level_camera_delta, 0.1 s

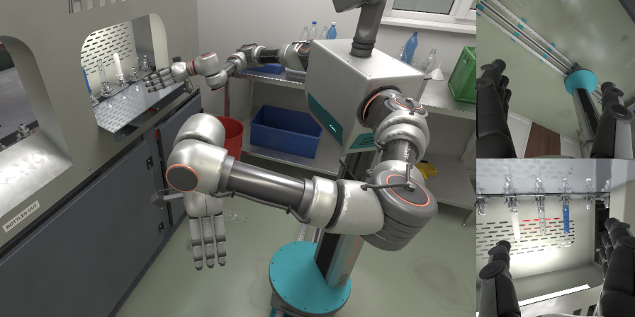R -320 480 1193, -95 31 10, -11 0 -99, 126, tips 0 -75 145, 23 74 147, 0 74 147, -23 74 147. L -55 517 435, 0 100 1, -23 -1 97, 126, tips 0 76 145, 23 -74 147, 0 -74 147, -23 -74 147. Base. Camera 1712, 2 59 81, 100 -3 0

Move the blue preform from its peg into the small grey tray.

R499501503500500500500t500500500i500500500m500500500r500500500 L499499503499500500500 B505509515
